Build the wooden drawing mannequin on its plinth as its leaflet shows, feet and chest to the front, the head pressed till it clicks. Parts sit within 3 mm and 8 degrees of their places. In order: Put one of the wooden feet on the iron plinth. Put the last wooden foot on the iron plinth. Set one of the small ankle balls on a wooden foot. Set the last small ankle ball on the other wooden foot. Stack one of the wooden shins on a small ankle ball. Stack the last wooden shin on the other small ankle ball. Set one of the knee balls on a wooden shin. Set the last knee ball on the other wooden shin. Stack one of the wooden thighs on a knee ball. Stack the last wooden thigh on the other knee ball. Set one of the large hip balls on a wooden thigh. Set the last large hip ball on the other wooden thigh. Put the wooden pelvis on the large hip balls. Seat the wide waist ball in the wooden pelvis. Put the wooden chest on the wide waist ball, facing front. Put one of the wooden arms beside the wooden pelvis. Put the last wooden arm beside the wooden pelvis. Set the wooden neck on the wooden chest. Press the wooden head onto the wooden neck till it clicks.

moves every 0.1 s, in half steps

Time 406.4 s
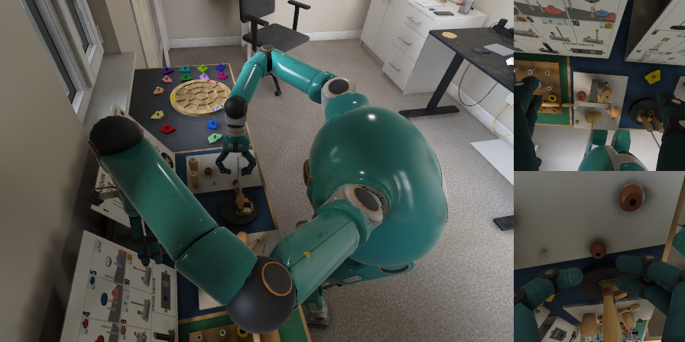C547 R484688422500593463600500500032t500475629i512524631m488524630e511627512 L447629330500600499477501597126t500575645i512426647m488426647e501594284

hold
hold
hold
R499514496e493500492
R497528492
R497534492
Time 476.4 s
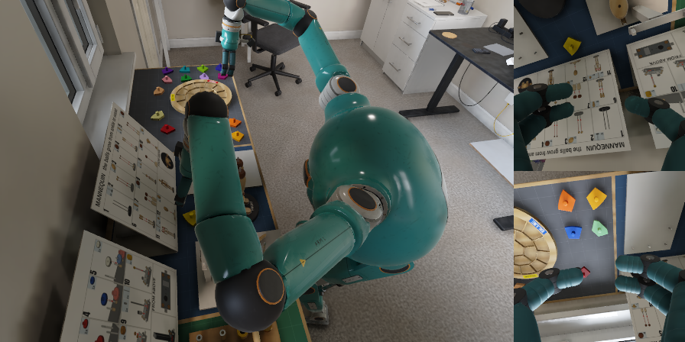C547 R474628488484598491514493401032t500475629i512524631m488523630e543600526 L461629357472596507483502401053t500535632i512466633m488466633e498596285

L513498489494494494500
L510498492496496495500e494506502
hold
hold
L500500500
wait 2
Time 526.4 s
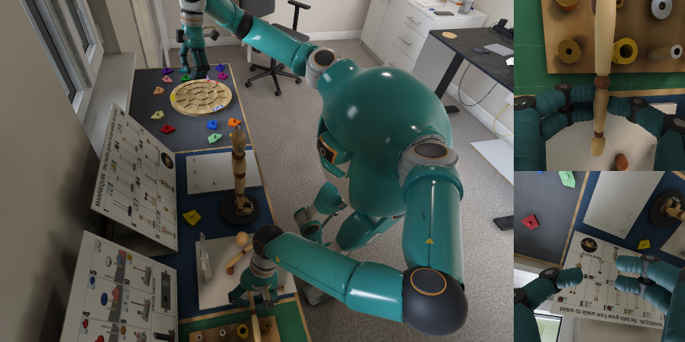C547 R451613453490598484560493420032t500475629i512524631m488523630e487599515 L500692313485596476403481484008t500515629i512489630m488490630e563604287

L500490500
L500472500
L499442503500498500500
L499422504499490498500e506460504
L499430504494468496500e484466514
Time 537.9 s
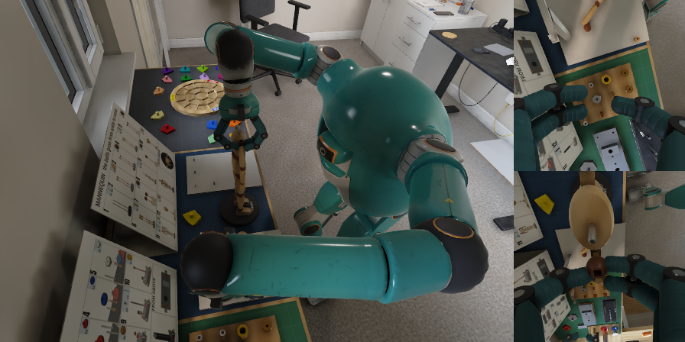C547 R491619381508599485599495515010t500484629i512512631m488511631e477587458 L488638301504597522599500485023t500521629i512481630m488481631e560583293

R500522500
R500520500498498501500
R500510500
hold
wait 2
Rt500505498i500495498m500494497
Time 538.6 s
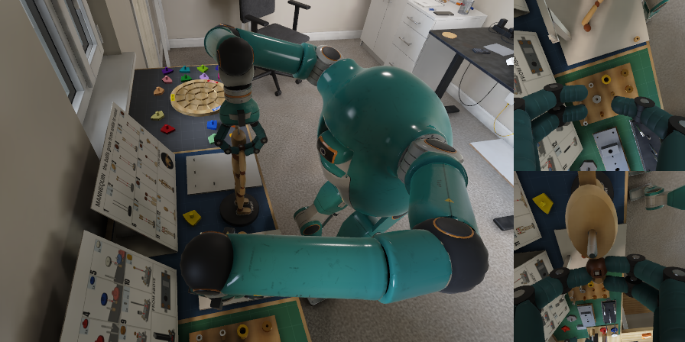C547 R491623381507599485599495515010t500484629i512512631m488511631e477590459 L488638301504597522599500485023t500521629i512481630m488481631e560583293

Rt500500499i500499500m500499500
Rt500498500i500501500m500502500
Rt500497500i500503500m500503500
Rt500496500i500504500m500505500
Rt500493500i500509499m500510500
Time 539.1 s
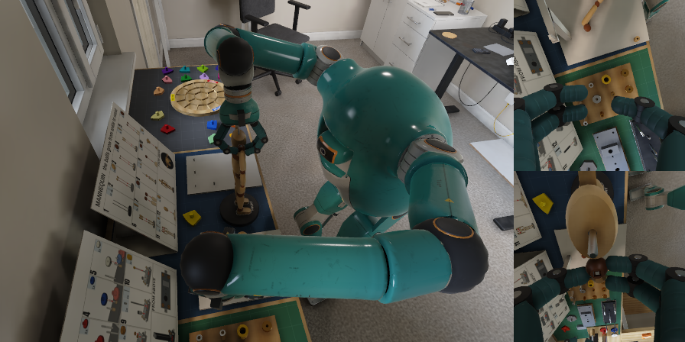C547 R491623381507599485599495515016t500481630i512514631m488514631e477590459 L488638301504597522599500485023t500521629i512481630m488481631e560583293

Rt500495500
hold
Ri500503500
hold
hold
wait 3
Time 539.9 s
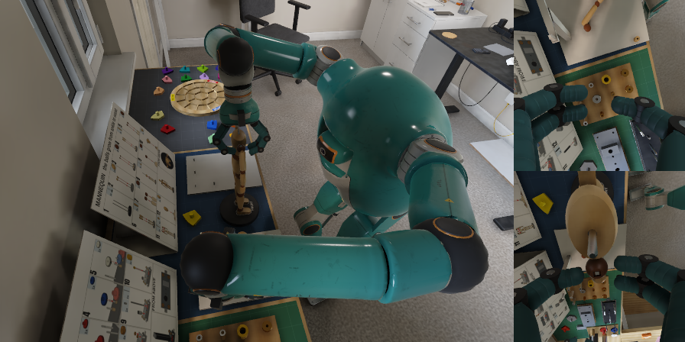C547 R491623381507599485599495515029t500476630i512522630m488522631e477590459 L488638301504597522599500485023t500521629i512481630m488481631e560583293

R502470506e505480503 L509522528500502500500t500502500i500498500m500498500
R503438516503500501500e511458503 L518546560498506501500
R507418540510500505500e525428517 L526564584494518502500
R512414561518500509500e537404530 L529574602491530503500
R511424570517500507500e540412539 L533584613489540504500
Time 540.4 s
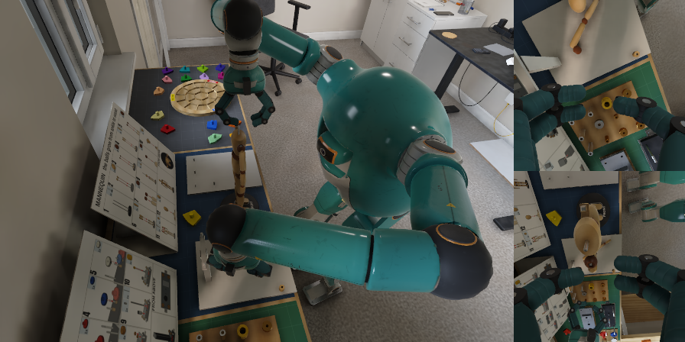C547 R493604391503600493599498515029t500476630i512522630m488522631e482575463 L494654322505599516595500468027t500522629i512479630m488479631e561584292

R509436560512500504500e535434541 L532584616487548506500
R505468534 L533588613487548506500
R501490510 L531584612489548510500
L531588606490544509500
L528582596492536509500
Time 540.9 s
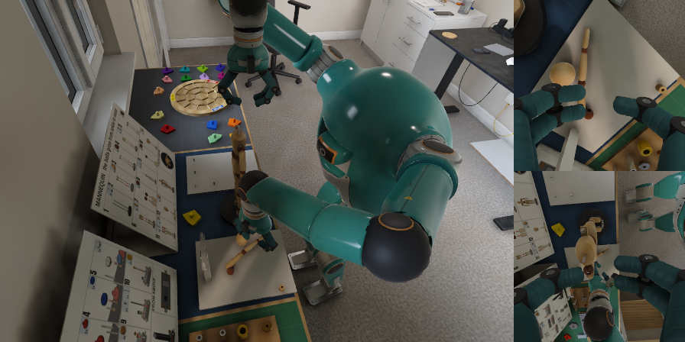C547 R494598398502600497599499515029t500476630i512522630m488522631e486567469 L502678353502600502572500431027t500522629i512479630m488479631e548589299

L524572578496526506500e440526543
L516556554499514503500e455524536
L507530527e478512518
L503508508e495504504
hold
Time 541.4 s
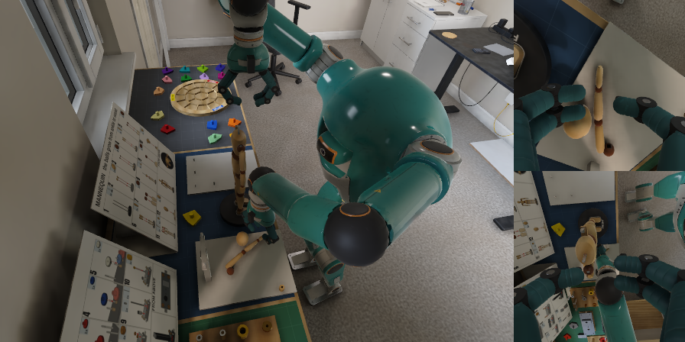C547 R494598398502600497599499515029t500476630i512522630m488522631e486567468 L505688363500600500565500424027t500522629i512479630m488479631e537593307

hold
hold
hold
R500500500 L496514499
L491530499
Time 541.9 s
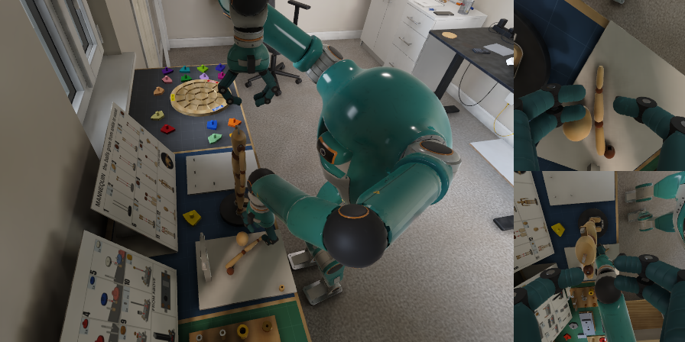C547 R494598398502600497599499515029t500476630i512522630m488522631e486567468 L504690363500600500565500424027t500522629i512479630m488479631e537594307

L493542498
L497544499
L500532500
L500518500
L500512500
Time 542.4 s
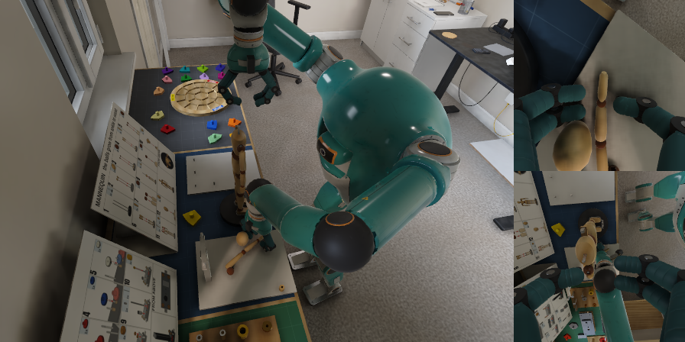C547 R494598398502600497599499515029t500476630i512522630m488522631e486567468 L504699363500600500565500424027t500522629i512479630m488479631e535601308

L500508500
hold
hold
Lt500495500i500504500m500504500
Lt500494500m500505500
Li500504500m500505500
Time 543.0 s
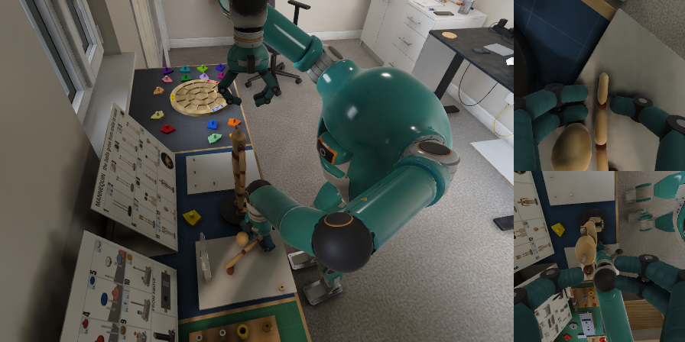C547 R494598398502600497599499515029t500476630i512522630m488522631e486567468 L504700363500600500565500424019t500518629i512482630m488482631e534601308

Lt500497500i500505500m500505500
Lt500498500m500505500
Lt500498500i500504500m500505500
Lt500497500i500505500m500505500
Lt500497500m500505500
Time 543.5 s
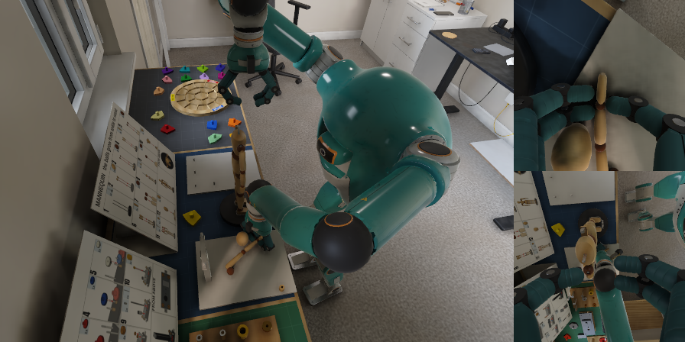C547 R494598398502600497599499515029t500476630i512522630m488522631e486567468 L504699363500600500565500424010t500515630i512488630m488489631e535601308

Lt500496500i500505500m500505500
Lt500501500i500505500m500500499
Li500502500m500499499
Lt500496497i500502498m500504497
Lt500490495i500504497m500508497
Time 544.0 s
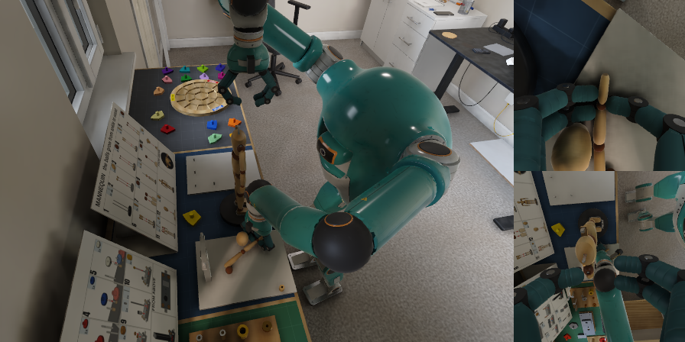C547 R494598398502600497599499515029t500476630i512522630m488522631e486567468 L504699363500600500565500424007t500514629i512491630m488490630e535601308

Lt500487492i500507495m500510495
Lt500489494
Lt500491495i500506497m500509496
Lt500494497i500505498m500508497
hold
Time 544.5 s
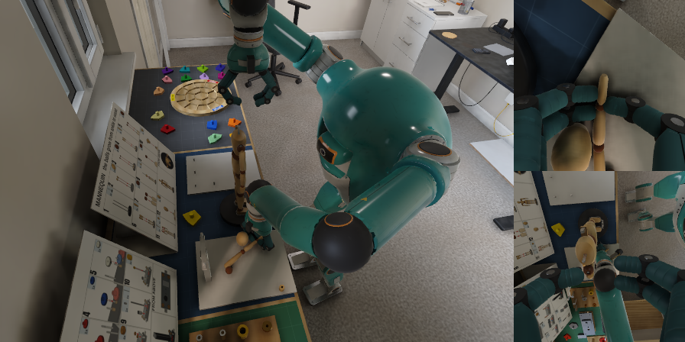C547 R494598398502600497599499515029t500476630i512522630m488522631e486567468 L504699363500600500565500424005t500512629i512491630m488490631e535601308

hold
L500496500t500493496
L500492500
L500488500
L500484500
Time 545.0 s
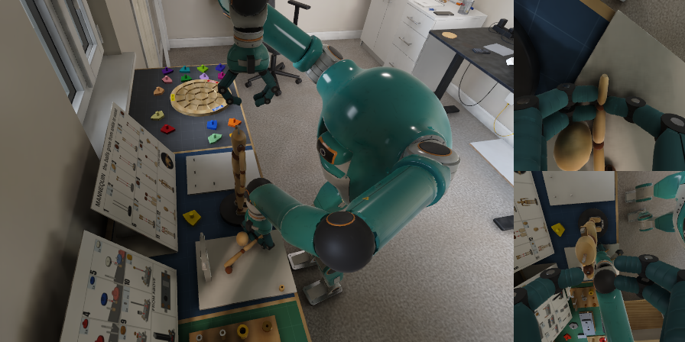C547 R494598398502600497599499515029t500476630i512522630m488522631e486567468 L504697363500600500565500424005t500512629i512492630m488490631e535600307

L500478500e504480501
L500476500
L500484500
hold
hold
hold
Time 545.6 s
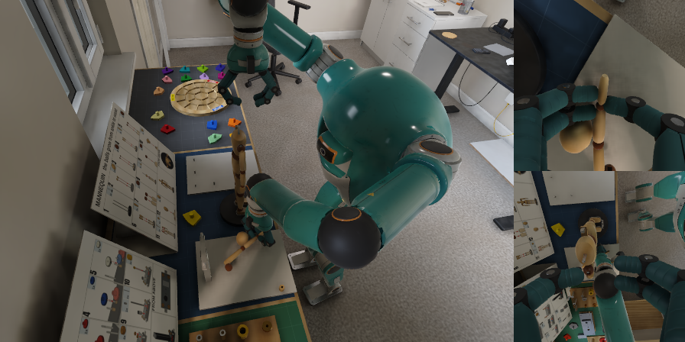C547 R494598398502600497599499515029t500476630i512522630m488522631e486567469 L504694363500600500565500424005t500512629i512492630m488490631e536597307

R520474498501504502500t500499500i500502500m500502500 L500488500
R539454491501510504500 L502474499
R555462482503530508500 L516450499498502501500
R560482476506552511500e539454466 L531434498497506503500
R553500470508564512500e543454458 L537438490488522508500
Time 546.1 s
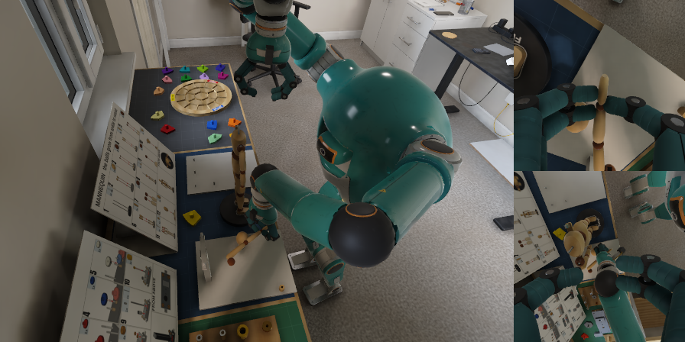C547 R505591394496600500600504493032t500475629i512524630m488524631e493558463 L507683363499600499564500423005t500512629i512492630m488490631e540591305

R543514465508566512500e539466451 L534454480477540512500i500505497m500509495
R525524462509564510500e531478448 L510470473472548518500
R509532463511562509500e526490445 L487484466473550521500
R495536466511562509500e520498447 L475490468477552525500
R487538468511564507500e517504450 L472494471479552526500
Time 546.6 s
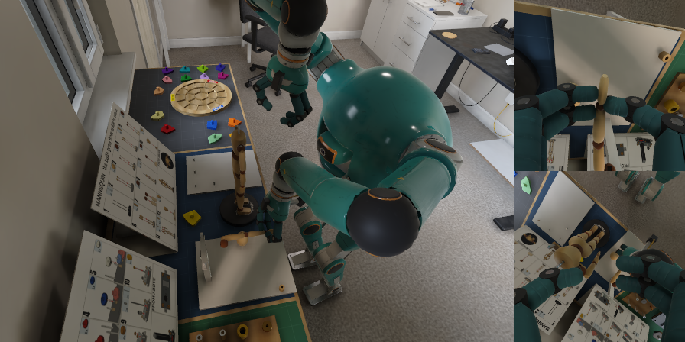C547 R511598385491599515576516437032t500475629i512524630m488524631e501553448 L508676355476595481526488404005t500512629i512492630m488490631e544583305

R482534472512564504500e513508451 L470494474482550527500
R479532475513564502500e508516453 L470494474483550531500
R475532477513562502500e505520456 L468494475488550533500
R474532479513562500500e501526458 L468496473492550532500m500509494
R472530480512564498500e496530461 L465494471494552534500
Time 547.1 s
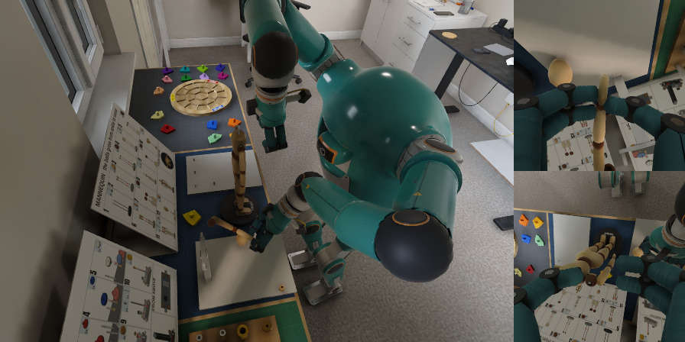C547 R505607378504595530526528408032t500475629i512524630m488524631e503558435 L498674348442580488484475405005t500512629i512492630m488490631e554585296

R470528480511564496500e493532465 L463492470497552535500t500492496i500506497m500510494
R471528482513562494500e492534469 L459484465501550535500t500491495m500511494
R470530485512562492500e487540473 L463482464504544530500t500490494i500507496
R468530485510564492500e481542481 L477488476502528520500
R468530485508564491500e477540487
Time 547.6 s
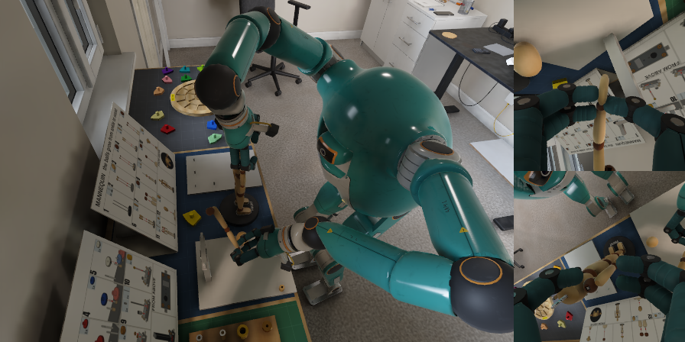C547 R497615373530590531471539413032t500475629i512524630m488524631e500568427 L489670340423561516455465418004t500512629i512492629m488491631e575592285

R468528485507562489500 Lt500493496i500504498m500508495
R466528486507562489500 Lt500493497
R466530486504564488500e457550516
R466530486502564487500e449554531 L499500498
R465530489500564487500e451544543
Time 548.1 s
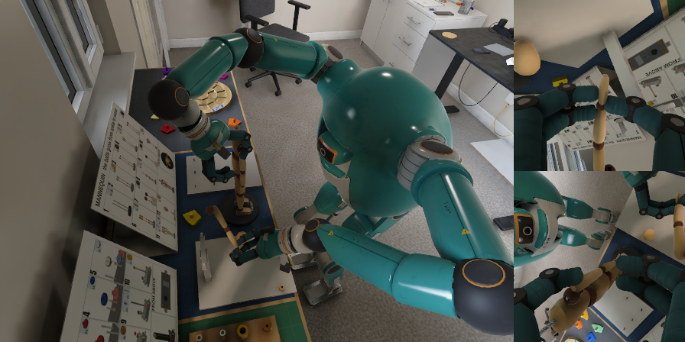C547 R488623369554584509432550446032t500475629i512524630m488524631e491581429 L489670340422561517455465418005t500513630i512492630m488491631e576592284

R465530489498562488500e455542555
R462532487498564488500e453552562
R461536485496564487500e454556566
R458534482492564488500e460554570
R458542482492562488500
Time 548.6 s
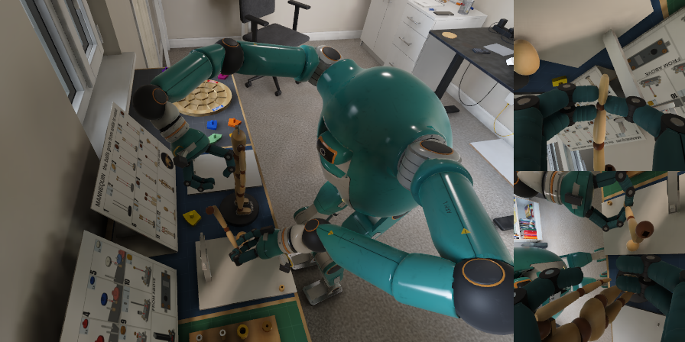C547 R477632364558576471419559491032t500475629i512524630m488524631e478595446 L489670340422561517455465418005t500513630i512492630m488491630e576592284

R459542478493548492500
R465540476496532495500
R482528483499516496500
hold
R499500498
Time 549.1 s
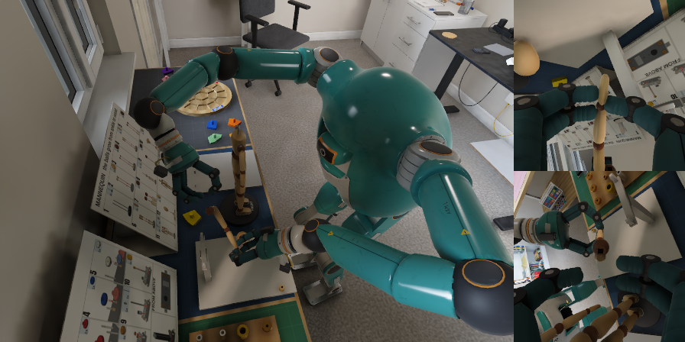C547 R470640359553572454423563510032t500475629i512524630m488524631e476601450 L489670340422561517455465418005t500513630i512492630m488491630e576592284

hold
hold
R502510493501506497500
R506518485503510495500
R511526482504510494500
R514526479506510494500
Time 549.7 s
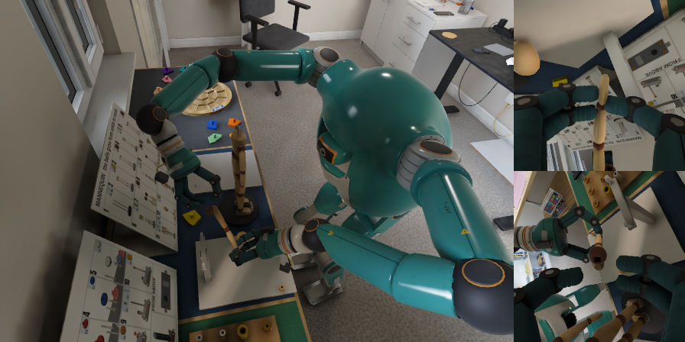C547 R471643356552571453426565516032t500475629i512524630m488524631e476603449 L489670340422561517455465418005t500513630i512492630m488491630e576592284

R513518483
R508510491
R505506496500502500500
R503504497
hold
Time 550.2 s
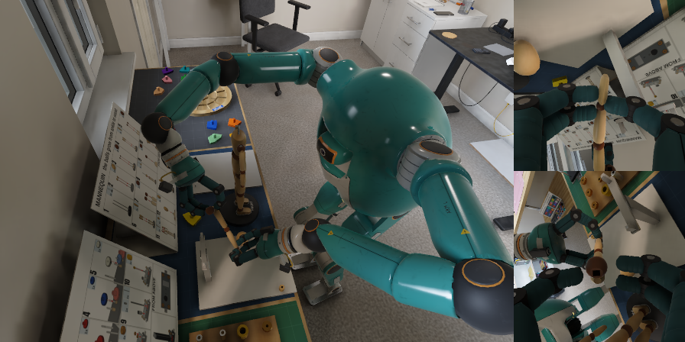C547 R473647353552571452428566520032t500475629i512524630m488524631e476605448 L489670340422561517455465418005t500513630i512492630m488491630e576592284

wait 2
R500500500t500506500i500495500m500494500
hold
Ri500495500
Ri500495500m500494500
Rt500502500i500495500m500494500
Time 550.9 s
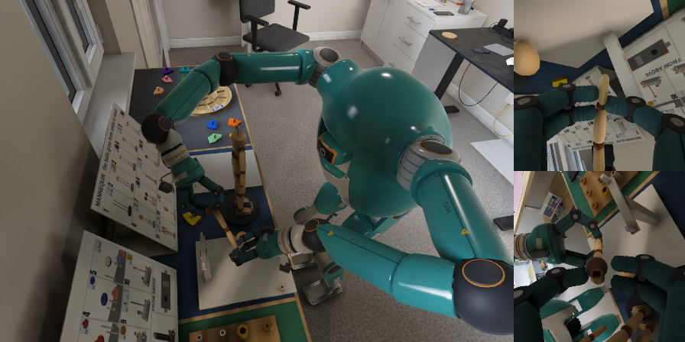C547 R473647353552571452428566520021t500481630i512519630m488518631e476605448 L489670340422561517455465418005t500513630i512492630m488491630e576592284

Ri500495500m500494500 Lt500492495i500503499m500508496
Rt500503500i500495500m500494499
Rt500504500i500495500m500494500
Rt500504500i500495500m500495500
Rt500500499i500500499m500499499
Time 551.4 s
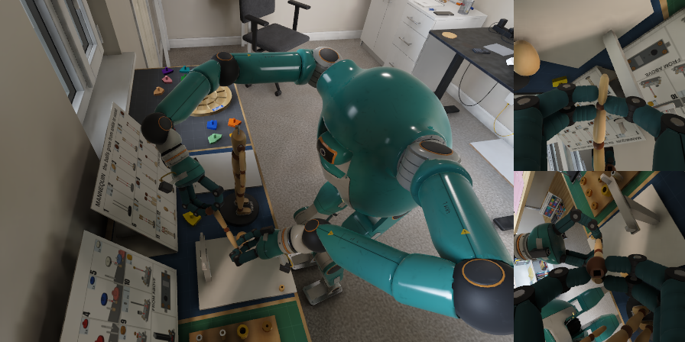C547 R473647353552571452428566520012t500483631i512512631m488511632e476605448 L489670340422561517455465418005t500513629i512492630m488491631e576592284

Rt500504497i500497498m500496497
Rt500509494i500494496m500493495
Rt500512493i500491496m500491495
Ri500492496m500491495
Rt500512494i500492496m500489495
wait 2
Rm500489494 Lt500496498i500502499m500504498
Lt500500501i500501500m500501500
Lt500502500i500498500m500499500
Lt500503500i500497500m500497500
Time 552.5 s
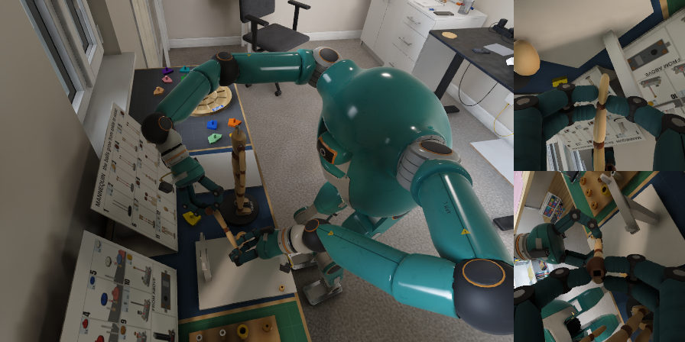C547 R473647353552571452427566520010t500484630i512512630m488511631e476605448 L489670340422561517455465418008t500515630i512491630m488489631e576592284

Lt500503499i500496500m500496500
Lt500505500i500493500m500493500
Lt500503499m500495499
Lt500501499
Lt500499500
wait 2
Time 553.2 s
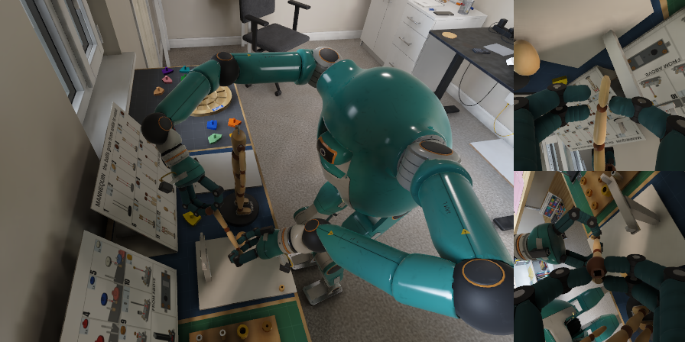C547 R473647353552571452428566520010t500484629i512512630m488511631e476605448 L489670340422561517455465418018t500518630i512483630m488483630e576592284

hold
L506496500
L514490498
L523480494
L528474491499500496500
L527474485497500484500
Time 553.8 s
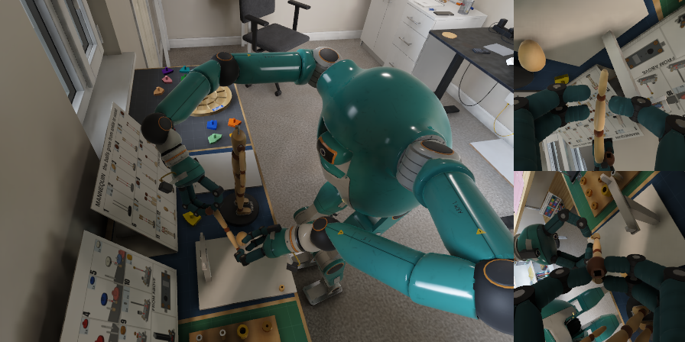C547 R473647353552571452428566520010t500484629i512512630m488511631e476605448 L494666339423562516455465418018t500518630i512483630m488483630e582590284

L518472479495500472500e519436519
R496494506500498500500 L512474479493500466500e499420530
R488484515503496503500 L508480485493502465500
R484476522506496504500 L504484486491500465500e470422544
R482472527506496504500 L501484485490498463500e467440540
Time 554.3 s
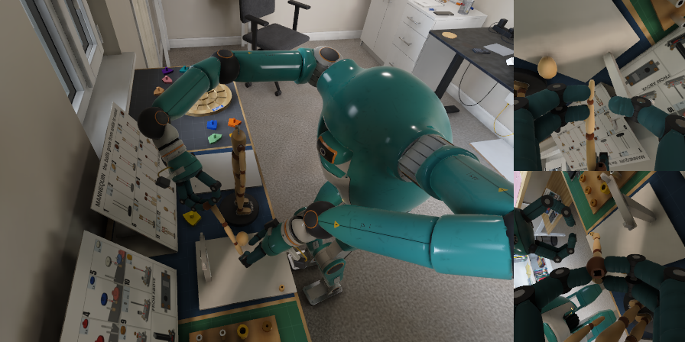C547 R471644356552573455426564519010t500484629i512512630m488511631e476602448 L497660334443582512446475420018t500518630i512483630m488483630e582570292

R475460540512488511500 L503482484491498459500e470464529
R471448554519482519500 L505480484492500456500e470488516
R474440561523478524500 L506480487494502462500e471502508
R479432576529472530500 L505488496497502478500e480504504
R490430590532466538500
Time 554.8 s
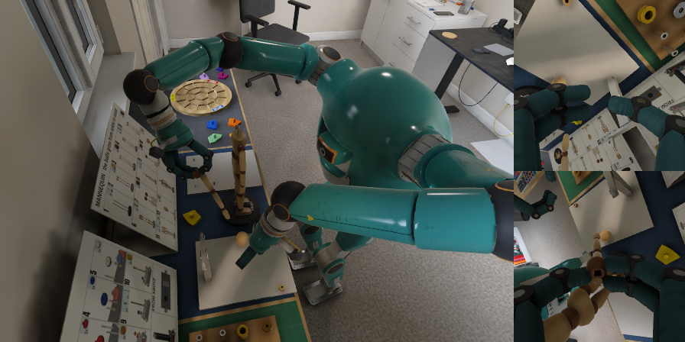C547 R464629372542588478412546515010t500484629i512512630m488511631e479588448 L499655330472596506440488421018t500518630i512483630m488483630e575566296

R505432597531464542500t500511494m500488493e521418544
R521440601529466543500e521420565 L500500500
R540448603525466542500e523426583
R555458598519468540500e527434588
R566470586515474533500
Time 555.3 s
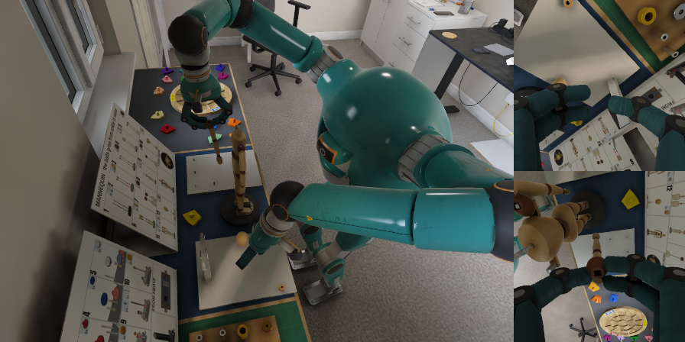C547 R471614400505600509401506491010t500484629i512512630m488511631e485568467 L499655330473596506440488421018t500518630i512483630m488483630e575566296

R570482565509482522500
R561496532506492511500
R546506506
R524506496
R508502497
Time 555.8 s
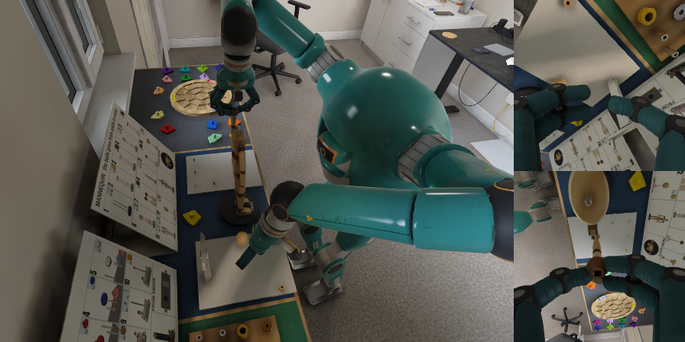C547 R485613409493599513402495483010t500484629i512512630m488511631e489563475 L499656330473596506440488421018t500518630i512483630m488483630e574566296

hold
hold
R504508486499500498500
R506514475
R505516477499500498500
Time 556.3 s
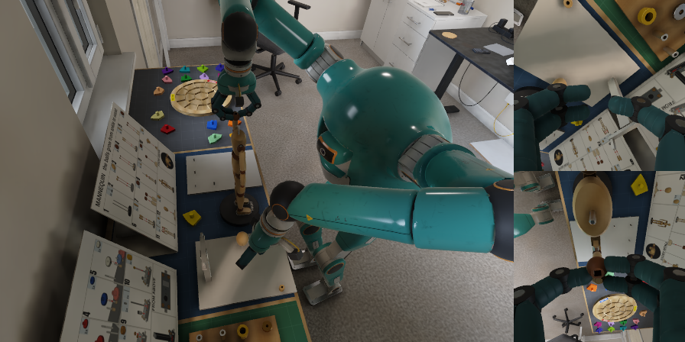C547 R486614405494599513401496483010t500484629i512512630m488511631e488564472 L499656330473596506440488421018t500518630i512483630m488483630e574566296

R504516486
R503514495
R500512500
R500512500
R500512500
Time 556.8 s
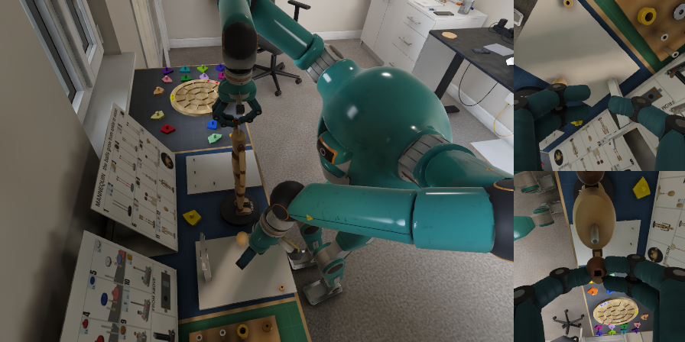C547 R486618404495599513401497483010t500484629i512512630m488511631e487565471 L499656330473596506440488421018t500518630i512483630m488483630e574566296

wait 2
R500500500
hold
R500502500
R500512500
R500520500500498500500
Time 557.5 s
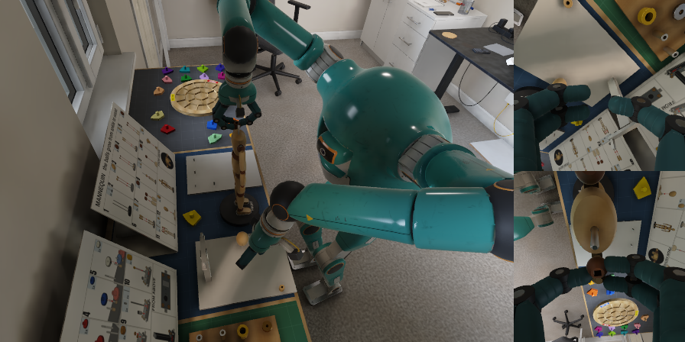C547 R486621404494599513401497483010t500484629i512512630m488511631e487566471 L499656330473596506440488421018t500518630i512483630m488483630e574566296

R500516500
R498510501e501498502
hold
Rm500488492
hold
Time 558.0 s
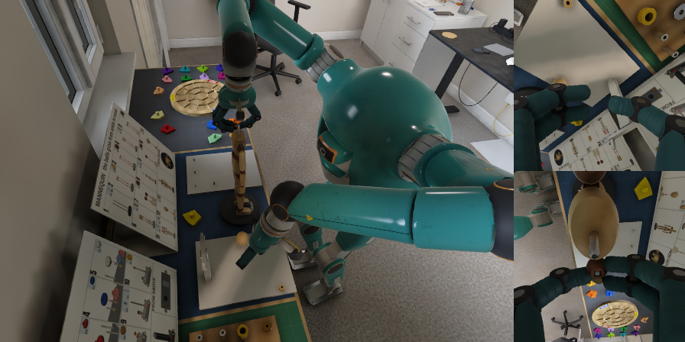C547 R486622404494599513402497482010t500484629i512512630m488511631e486566471 L499656330473596506440488421018t500518630i512483630m488483630e574566296

hold
Rt500508496i500494497m500490494
Rt500503499i500498499m500497498
Rt500499500i500501500m500501500
Rt500498500i500502500m500502500
Rt500496500i500503500m500504500
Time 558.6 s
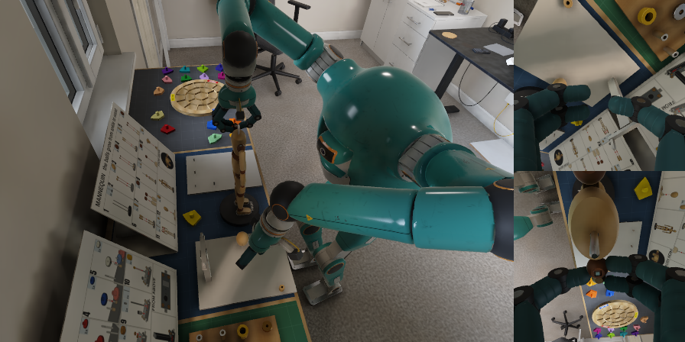C547 R486622404494599513402497482014t500483630i512514631m488513631e486566471 L499656330473596506440488421018t500518630i512483630m488483630e574566296

Rt500496500i500504500m500505500
Rt500492500i500509500m500510500
Rt500495500i500507500
Rt500497500
hold
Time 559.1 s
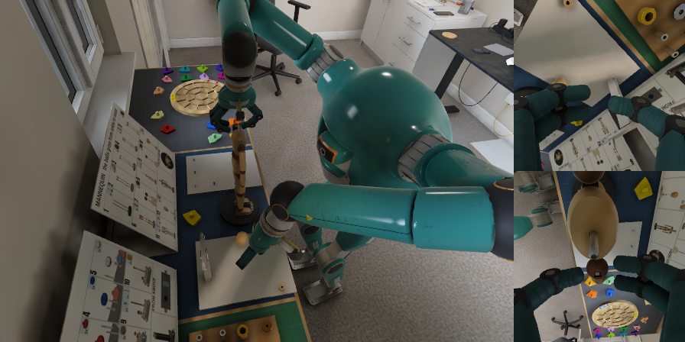C547 R486622404494599513402497482030t500476630i512522631m488523631e486566471 L499656330473596506440488421018t500518630i512483630m488483630e574566296

hold
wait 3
R485480505 L519530500499502498500t500505499i500495500m500495500e507524483
R462466513 L541562497501508496500e512550467
R432480524497500499500 L554582493501528489500t500504500e513570458
R406502535495500497500 L559588493499550484500e508572461
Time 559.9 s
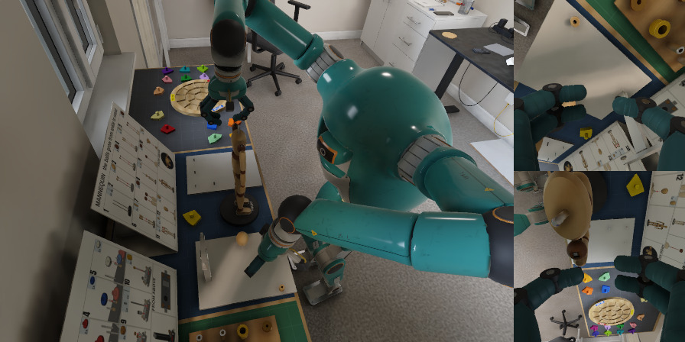C547 R478618407495599512402497482030t500476630i512522631m488523631e486566474 L506667329477597508432490428026t500522629i512479630m488479630e576576290

R392528544492500496500 L561596493496560480500e495568472
R392540542491500497500 L553590495494560481500e480550485
R399550540491500497500 L544580498496542487500
R407560537492498496500 L533568498497524492500
R427562528496500499500 L518540498499510496500
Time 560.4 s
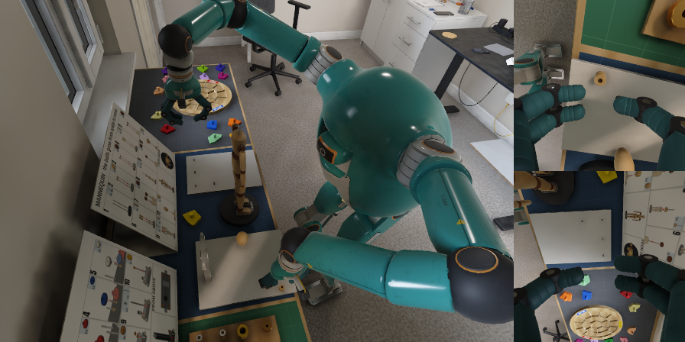C547 R449630418499600504402500482030t500476630i512522631m488523631e481578483 L520691328496599510407500464028t500523630i512478630m488478630e572589286

R451560518496500501500
R478536509 L500500500500500500500
hold
R500500500
hold
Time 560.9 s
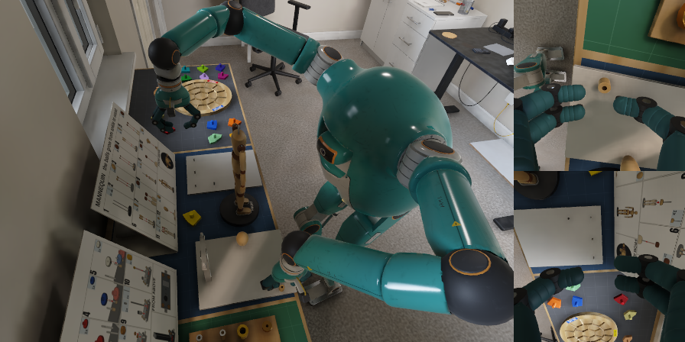C547 R443638421499600502402499482030t500476630i512522631m488523631e480583485 L521692328496599510406500465028t500523630i512478630m488478630e571590286

R500500500 L500502500
L498506494
L495514491
L496522493
L499526496
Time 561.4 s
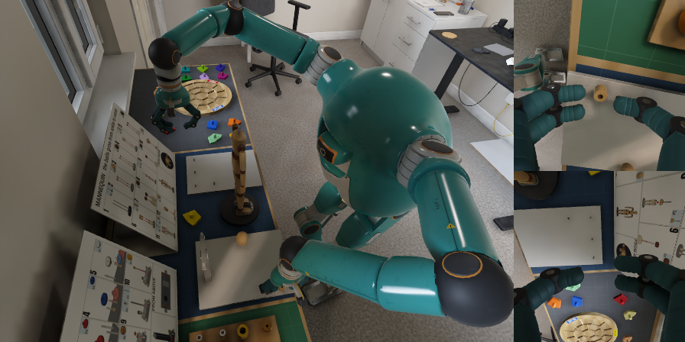C547 R443638421499600502402499482030t500476630i512522631m488523631e480583485 L520696326497599510406500465028t500523630i512478630m488478630e570591286

L499520498
L501510502
L501506502
L500506500
hold
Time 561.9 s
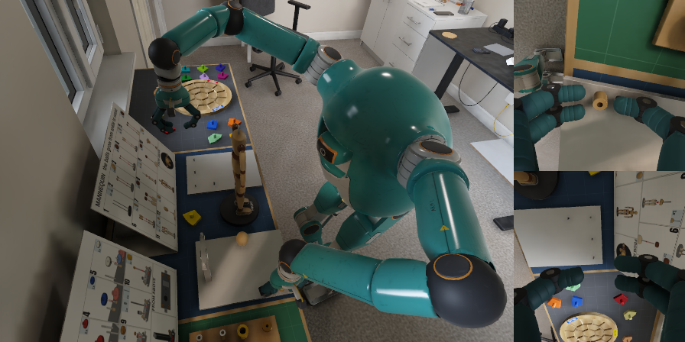C547 R443638421499600502402499482030t500476630i512522631m488523631e480583485 L520699326496599510406500465028t500523630i512478630m488478630e568593286

hold
hold
Lt500494500i500505500m500505500
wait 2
Lt500497500i500505500m500505500
Lt500498500i500505500m500505500
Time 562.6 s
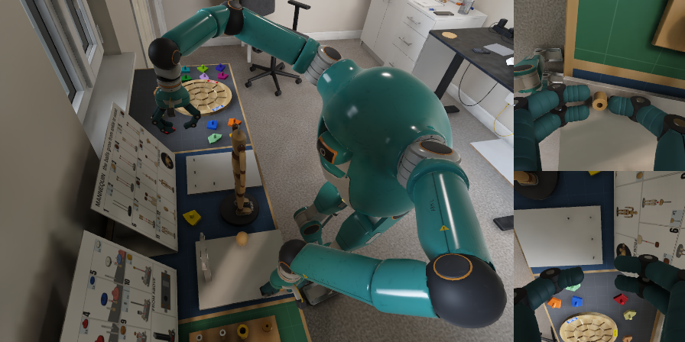C547 R443638421499600502402499482030t500476630i512522631m488523631e480583485 L520699326496599510406500465017t500517630i512484630m488483630e568593286

Lt500498500i500505500m500505500
Lt500497500i500505500m500505500
Lt500496500i500505500m500505500
Li500505500m500505500
Li500505500m500505500
